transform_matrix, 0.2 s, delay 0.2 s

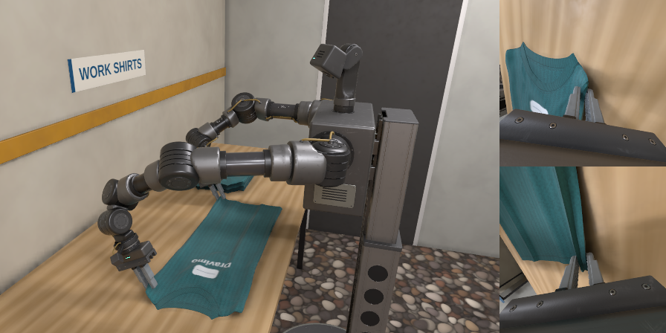R 525 -210 31, -45 0 -89, 89 1 -45, 17. L 524 407 31, -45 0 -89, 89 0 -45, 11. Base. Camera 28 1229 749, 23 -91 -35, -97 -26 3
right matrix: -0.009 0.892 -0.452 0.525 1.000 0.008 -0.004 -0.210 0.000 -0.452 -0.892 0.031; gripper: 0.017
left matrix: -0.004 0.891 -0.454 0.524 1.000 0.003 -0.002 0.407 -0.001 -0.454 -0.891 0.031; gripper: 0.011
base: 0.000 0.000 0.000

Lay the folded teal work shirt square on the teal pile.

right matrix: -0.008 0.901 -0.434 0.527 1.000 0.008 -0.004 -0.218 0.000 -0.434 -0.901 0.035; gripper: 0.025
left matrix: -0.003 0.898 -0.439 0.525 1.000 0.003 0.000 0.413 0.002 -0.439 -0.898 0.036; gripper: 0.025
